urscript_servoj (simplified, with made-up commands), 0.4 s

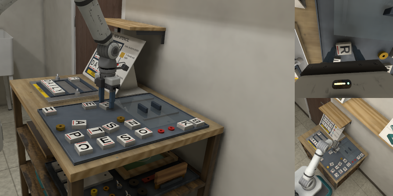R joints -13 46 101 0 32 5, 592 120 28, 0 0 -100, 14 -99 0, 56. Torso joints 546. Base. Camera 72 -747 434, 61 71 -35, 78 -62 9
servoj([-0.2228, 0.8110, 1.7703, -0.0047, 0.5584, 0.0896])
rq_move(126)
set_torso([0.546])
set_base([0.000, 0.000, 0.0000])

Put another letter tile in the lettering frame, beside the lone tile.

rq_move(165)
